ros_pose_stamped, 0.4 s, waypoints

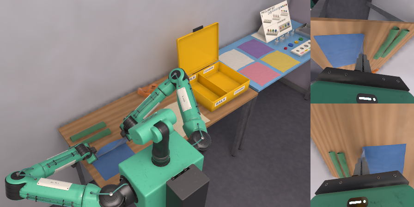R 544 -105 109, 39 0 -92, -92 0 -39, 2. L 545 119 109, 37 -43 -83, 91 0 40, 2. Base. Camera -563 489 1519, 59 -44 -67, -61 -79 -1
right_pose: {position: {x: 0.5442, y: -0.1053, z: 0.1088}, orientation: {x: -0.693, y: 0.692, z: -0.143, w: 0.142}}
right_gripper: {position: 0.0019}
left_pose: {position: {x: 0.5449, y: 0.1189, z: 0.1089}, orientation: {x: 0.706, y: 0.644, z: -0.010, w: 0.295}}
left_gripper: {position: 0.0021}
base: {forward: 0.0000, left: 0.0000, turn_left: 0.000}

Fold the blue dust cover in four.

right_pose: {position: {x: 0.5048, y: -0.1044, z: 0.0994}, orientation: {x: -0.684, y: 0.684, z: -0.178, w: 0.181}}
right_gripper: {position: 0.0003}
left_pose: {position: {x: 0.5051, y: 0.1183, z: 0.0991}, orientation: {x: 0.706, y: 0.628, z: 0.028, w: 0.327}}
left_gripper: {position: 0.0000}
